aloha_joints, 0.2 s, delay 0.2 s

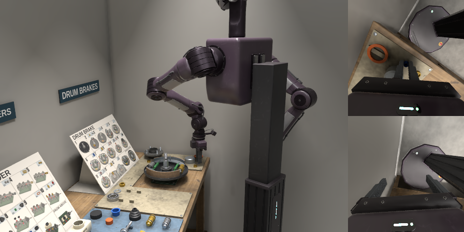R joints -56 1 1 92 0 -35 135, 26 -234 726, 0 -1 -100, -71 71 -1, 110. L joints 66 -1 -118 86 -61 -22 55, 296 -47 876, 0 0 -100, -85 52 0, 13. Torso joints 923. Base. Camera -675 1167 1502, 67 -70 -24, -73 -68 -2
[1.153, -0.010, -2.063, 1.494, -1.057, -0.383, 0.963, 0.12, -0.980, 0.011, 0.009, 1.600, -0.006, -0.619, 2.364, 1.00, 0.923, 0.000, 0.000, 0.000]

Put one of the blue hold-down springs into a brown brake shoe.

[1.238, 0.093, -1.999, 1.695, -1.156, -0.386, 1.162, 0.00, -0.980, 0.010, 0.008, 1.601, -0.003, -0.619, 2.363, 1.00, 0.923, 0.000, 0.000, 0.000]
